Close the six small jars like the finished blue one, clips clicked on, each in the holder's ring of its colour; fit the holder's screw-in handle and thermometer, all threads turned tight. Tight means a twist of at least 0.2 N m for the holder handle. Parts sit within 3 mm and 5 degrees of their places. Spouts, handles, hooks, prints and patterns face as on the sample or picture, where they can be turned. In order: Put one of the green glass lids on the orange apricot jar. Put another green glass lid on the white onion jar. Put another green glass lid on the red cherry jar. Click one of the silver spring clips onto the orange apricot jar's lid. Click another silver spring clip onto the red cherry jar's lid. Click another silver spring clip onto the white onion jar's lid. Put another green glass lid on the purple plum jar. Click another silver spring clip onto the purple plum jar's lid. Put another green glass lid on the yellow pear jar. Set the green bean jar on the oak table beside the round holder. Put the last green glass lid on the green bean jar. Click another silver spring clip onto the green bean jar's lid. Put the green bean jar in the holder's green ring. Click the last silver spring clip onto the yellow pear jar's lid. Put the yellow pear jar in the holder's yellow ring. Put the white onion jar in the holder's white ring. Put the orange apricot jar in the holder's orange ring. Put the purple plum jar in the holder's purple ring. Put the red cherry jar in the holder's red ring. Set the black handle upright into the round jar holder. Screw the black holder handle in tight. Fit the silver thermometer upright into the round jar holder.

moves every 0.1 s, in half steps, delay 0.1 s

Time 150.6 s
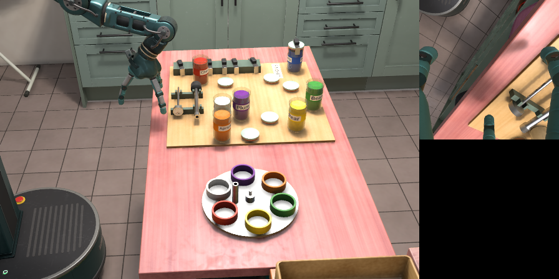C538 R444719593500600500599500515148t500416653i573542653m427542653e400638602

hold
R518488497499500494500
R546470494498500485500
R570452490496500476500
R581442487496500472500
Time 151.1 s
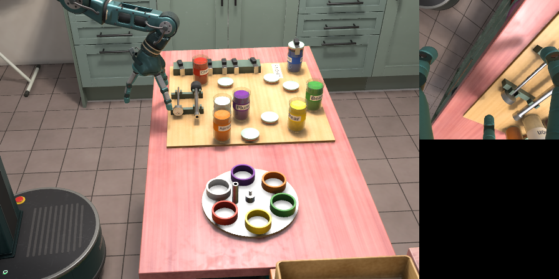C538 R451715592508600499599493515148t500416653i573542653m427542653e401637602

R583438488496500472500
R580434489496500472500
R565442491496500476500
R545458493496500483500
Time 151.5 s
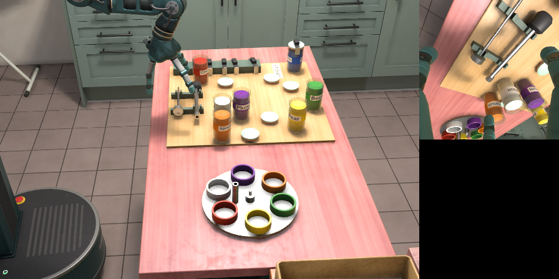C538 R469701589528596496595473516148t500416653i573542653m427542653e404632601

R524478496499500490500
R510492499
hold
hold
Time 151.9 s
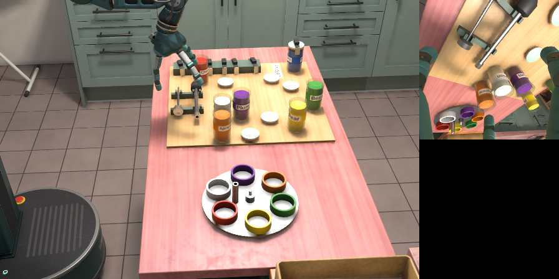C538 R474697588534594496593467516148t500416653i573542653m427542653e405630601

hold
B503500496
B512500484
B523499468
R507504497 B534499453
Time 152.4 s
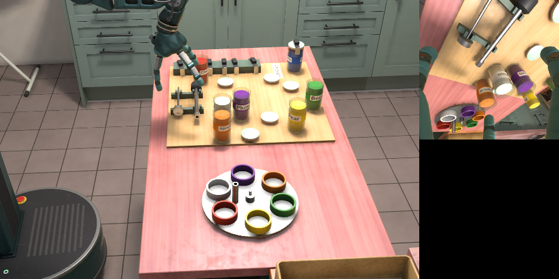C538 R474696586534594495593467514148t500416653i573542653m427542653e407630600

R509506494 B542498443
B548497434
B552497429
B553497430
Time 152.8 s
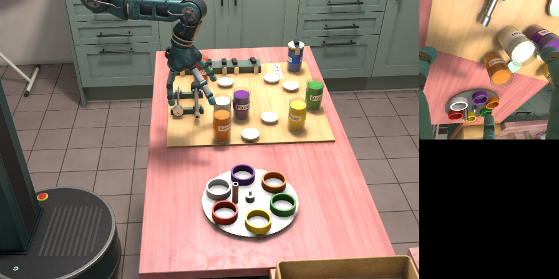C538 R487697560532594489594467498148t500416653i573542653m427542653e422630585

B549497434
B543497441
B536498452
B526499466
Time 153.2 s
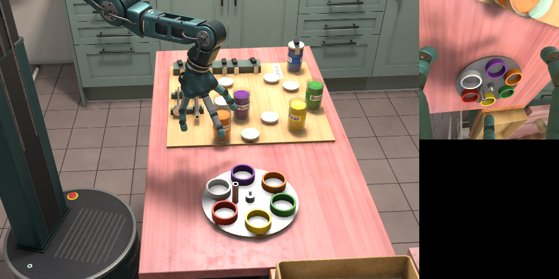C538 R495697526529594483592467479148t500416653i573542653m427542653e437630563

R495496504 B515499480
R497496505 B508499495
R496496507 B514500508
B529500520
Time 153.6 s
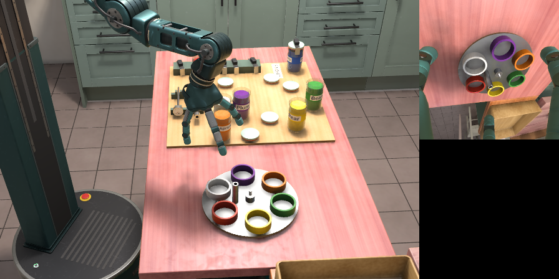C538 R497697514528594481591467473148t500416653i573542653m427542653e442629555

R507504500499500502500 B541500527
R518510497 B544501529
B537501526
B523500515
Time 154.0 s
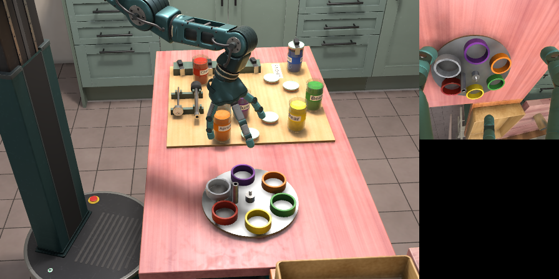C538 R517697519530594483592467479148t500416653i573542653m427542653e459630557

R485490502
hold
hold
hold
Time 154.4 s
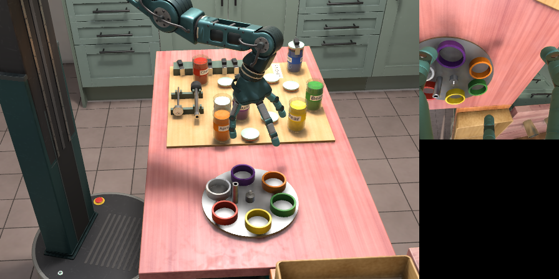C538 R527698522529594483593468482148t500416653i573542653m427542653e466631559

hold
hold
hold
hold
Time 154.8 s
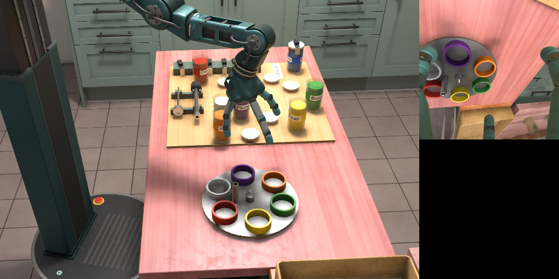C538 R525697522530594483593467482148t500416653i573542653m427542653e466630558

hold
hold
R500492507498492503500t500505500i495497500m505497500
R506488513496482507500t500511500i491495500m509495500
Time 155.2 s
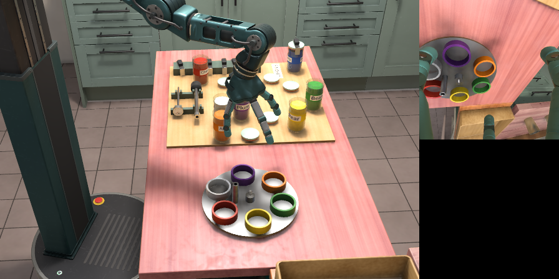C538 R524696522530594483593467482148t500416653i573542653m427542653e466629558

R507490519495476508500t500511500i490494500m510494500
R502496523495472511500t500509500i491495500m509495500
R497498527495468511500t500506500i491495500m509495500
R499500528494466510500t500505500i491495500m509495500
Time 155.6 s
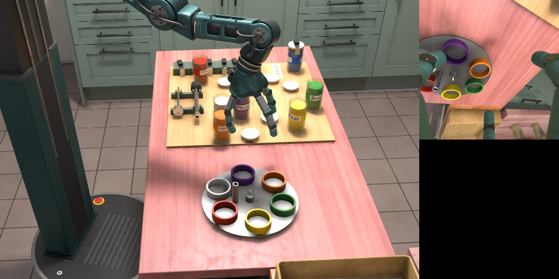C538 R525695526527595485596473499125t500429653i561535653m439535653e467631562

R500506526494466510500t500505500i491495500m509495500
R503510525495466511500t500507500i491495500m509495500
R503510525495468511500t500508500i490494500m510494500
R500510526496468510500t500508500i490494500m510494500
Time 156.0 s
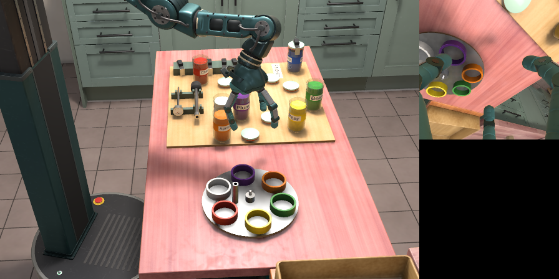C538 R525696532523597488595481525104t500436653i550529653m450529653e467633567

R498510525496466510500t500508500i490494500m510494500
R498510525496466510500t500508500i496498500m504498500
R498510525496466510500t500508500i495497500m505497500
R498514525497466508500t500509500
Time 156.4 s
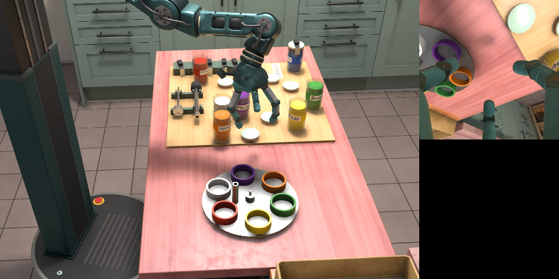C538 R525698537518598490587489548080t500447653i540523653m460523653e467636571

R498516525499466509500t500503499i494497499m506497499
R498514525499466509500t500515497i480488494m520488494
R497514524497466508500t500504500i500500499m500500499
R498514525497466508500t500502501i505503501m495503501
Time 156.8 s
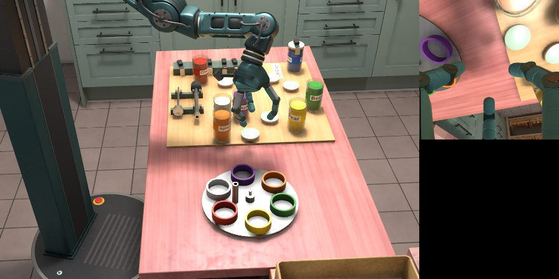C538 R524701543513599493572495569060t500457652i531518651m469518651e465640575

R498516525499466509500t500497501
R500516523500466507500
R497518524500466507500
R495518523500466507500
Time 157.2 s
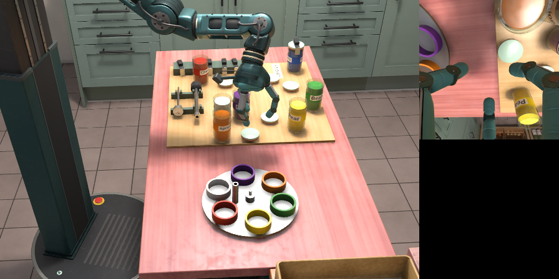C538 R524705548509599495552500586065t500458652i535520652m465520652e463643579

R497520524501466506500
R496522526501466506500
R497524524503464507500
R496524521503466507500
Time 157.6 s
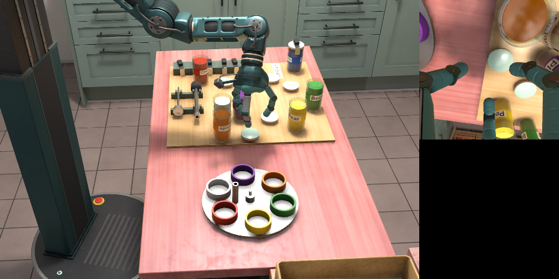C538 R523709554505600497528501596066t500458652i535520652m465520652e460648583

R496526518501472506500
R498524515501478503500
R498520511502486501500
R499518506502492501500
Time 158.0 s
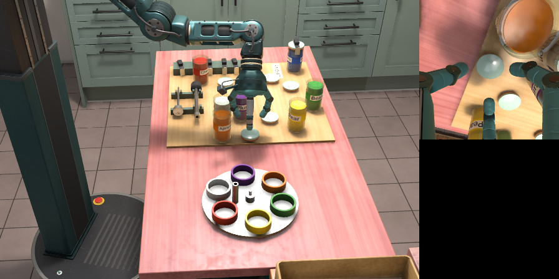C538 R522714558501600499506501600066t500458652i535520652m465520652e457650585

hold
hold
R500500500
hold
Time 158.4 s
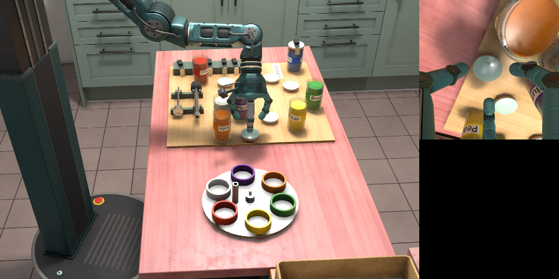C538 R522717559500600500502500600066t500458652i535520652m465520652e457651585

R500504500
R503524499
R504546498
R504548498
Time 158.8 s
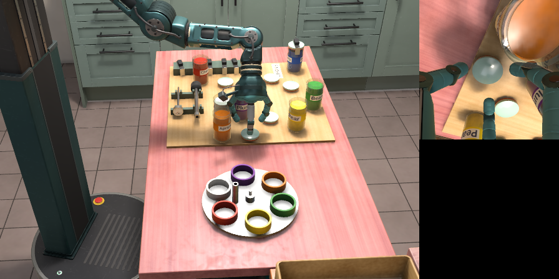C538 R522721559500600500502500600066t500458652i535520652m465520652e458650585

R503538499
R500528500
R500518500
hold
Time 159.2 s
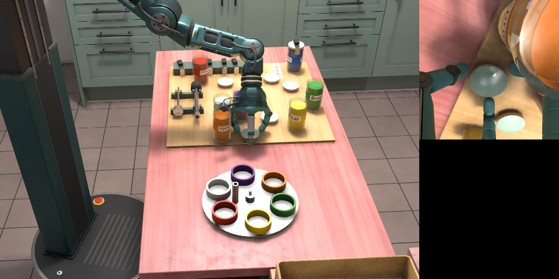C538 R522728558500600500502500600066t500458652i535520652m465520652e462646584

hold
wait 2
Rt500505500i495497500m505497500
Rt500511500i491495500m509495500
Rt500503499i496498499m504498499
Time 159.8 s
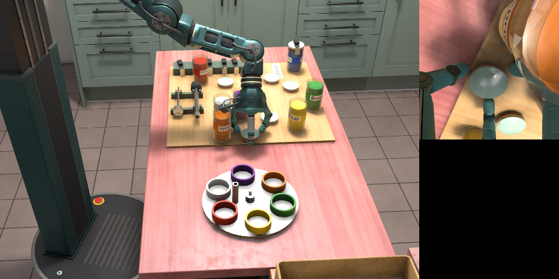C538 R523729558500600500502500600064t500459652i535520652m465520652e463645584

Rt500501500i499500500m501500500
Rt500503499i497498499m504498499
Rt500510498i490494497m511494497
Rt500514496i484491494m516491494
Rt500514496i483490494m516491494
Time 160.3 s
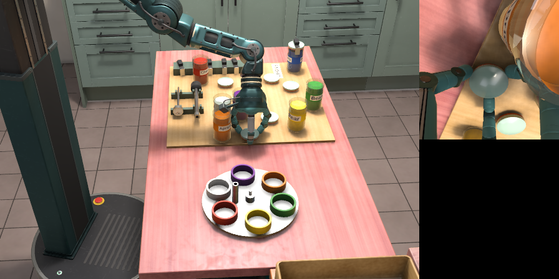C538 R522729558500600500502500600051t500466652i529517652m471517652e463645584

R500492500
R500476500
R500454500i484491494
R500430500
